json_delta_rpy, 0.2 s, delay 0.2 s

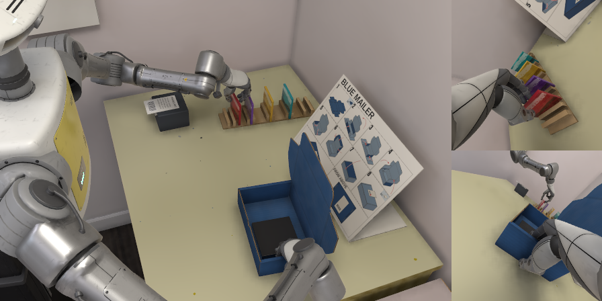R 590 -128 22, -2 24 -97, -8 97 24, 16, tips 16 35 134, 25 67 136, 6 67 135, -11 67 131. L 568 500 101, -5 34 -94, -99 -15 0, 22, tips 15 -32 134, 26 -70 136, 7 -69 136, -11 -44 72. Base. Camera 328 -710 1074, 12 70 -71, 99 -16 1

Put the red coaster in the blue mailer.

{"right": {"grip": 0.14}, "left": {"position": {"x": 1.0, "y": 0.4, "z": -1.4}, "grip": 0.07, "thumb": {"thumb_x": 0.3, "thumb_y": -1.3, "thumb_z": 0.0}, "index": {"index_x": 0.0, "index_y": 3.4, "index_z": 0.0}, "middle": {"middle_x": 0.0, "middle_y": 3.3, "middle_z": 0.0}}}
